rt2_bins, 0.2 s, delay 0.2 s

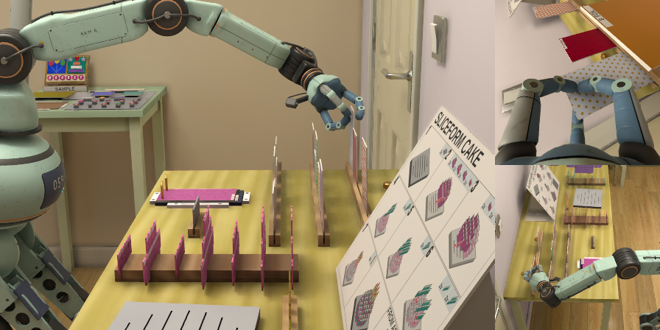R 752 -45 138, 46 -81 -37, 47 57 -68, 8, tips 0 -9 133, 8 4 132, -15 9 147. Base. Camera 602 -1570 463, -5 96 -27, 100 5 -2

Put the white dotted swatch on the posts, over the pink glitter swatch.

0 128 128 128 128 128 128 251 128 128 128 128 128 128 135 124 124 128 128 128
